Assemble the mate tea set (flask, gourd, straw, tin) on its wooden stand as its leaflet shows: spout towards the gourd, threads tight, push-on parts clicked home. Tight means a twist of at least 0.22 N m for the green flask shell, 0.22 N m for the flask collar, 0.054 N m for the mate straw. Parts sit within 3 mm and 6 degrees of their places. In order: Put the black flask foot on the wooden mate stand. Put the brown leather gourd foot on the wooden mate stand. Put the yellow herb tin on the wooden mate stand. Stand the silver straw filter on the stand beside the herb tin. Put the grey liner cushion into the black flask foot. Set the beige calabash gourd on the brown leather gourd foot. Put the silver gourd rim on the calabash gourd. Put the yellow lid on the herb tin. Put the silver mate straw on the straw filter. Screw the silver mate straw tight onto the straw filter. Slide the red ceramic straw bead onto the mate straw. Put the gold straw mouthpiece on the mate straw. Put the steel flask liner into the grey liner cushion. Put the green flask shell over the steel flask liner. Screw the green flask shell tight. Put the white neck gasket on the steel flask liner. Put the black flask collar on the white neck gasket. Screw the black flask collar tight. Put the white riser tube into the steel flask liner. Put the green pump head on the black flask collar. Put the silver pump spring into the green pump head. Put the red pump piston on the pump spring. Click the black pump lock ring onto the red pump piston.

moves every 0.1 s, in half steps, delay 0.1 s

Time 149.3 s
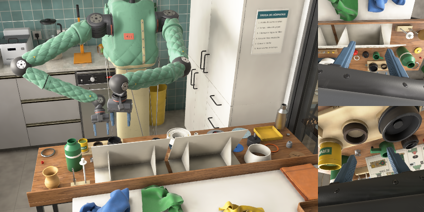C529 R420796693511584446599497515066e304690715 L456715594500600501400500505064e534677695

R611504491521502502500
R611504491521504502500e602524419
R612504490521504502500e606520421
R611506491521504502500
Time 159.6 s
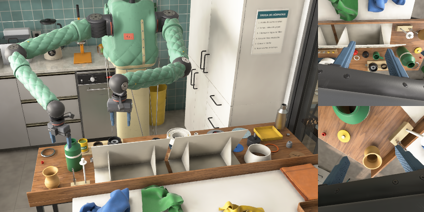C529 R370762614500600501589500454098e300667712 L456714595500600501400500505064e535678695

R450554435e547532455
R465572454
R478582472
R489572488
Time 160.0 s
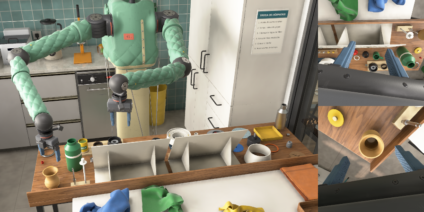C529 R360775601500600501589500454098e306673707 L456715594500600501400500505064e535678695

R496552498
R501526504
hold
hold
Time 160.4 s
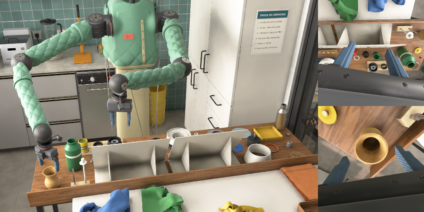C529 R359785600500600500589500454098e308676706 L456714595500600500400500505064e535678695

R501496502
R501502502
R501522502
R503546500
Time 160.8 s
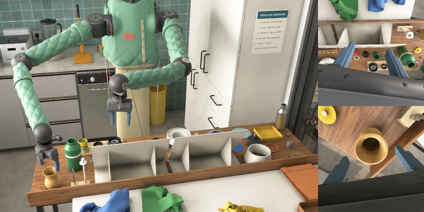C529 R359786600500600500589500454098e309677705 L456714595500600501400500505064e535678695

R503566500e545544474
R501574502e548548474
R501568504e546546475
R502558503e544542479
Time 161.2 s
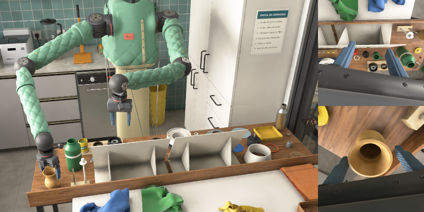C529 R359801600500600501589500454098e314684703 L456715594500600501400500505064e535678695

R501538502
R502524503
hold
hold
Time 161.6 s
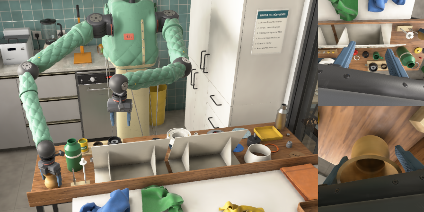C529 R359809600500600500589500454098e317688702 L456714595500600500400500505064e535678695

R500496503
R500496503499500498476
R502496503
hold
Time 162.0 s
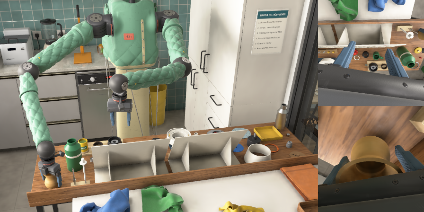C529 R359809600501600500589499454080e317688702 L456714595500600501400500505064e535678695

R502496503500500503492
hold
R501496502500500500500
hold
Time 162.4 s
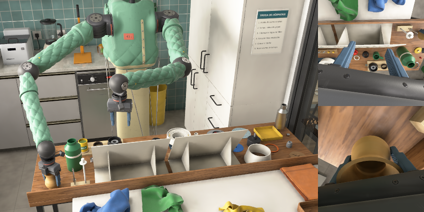C529 R359809600500600500589500454079e317688702 L456714595500600501400500505064e535678695

hold
R502464503
R502430503
R502402503
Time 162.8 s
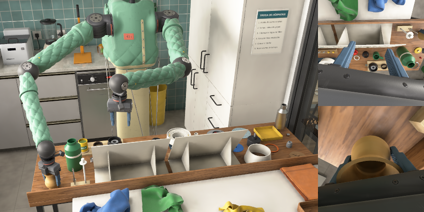C529 R359805600500600500589500454079e314684703 L456715594500600501400500505064e535678695

R503394508e487462499
R505390514e486460500
R511390519e485462503
R518396533
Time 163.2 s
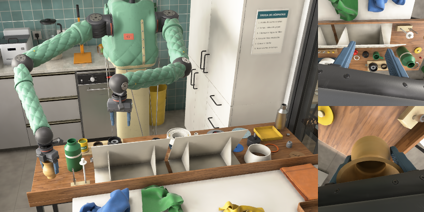C529 R360784601500600499589500454079e306674707 L456714595500600500400500505064e535678695

R525404546
R532416560
R540426575
R547444584
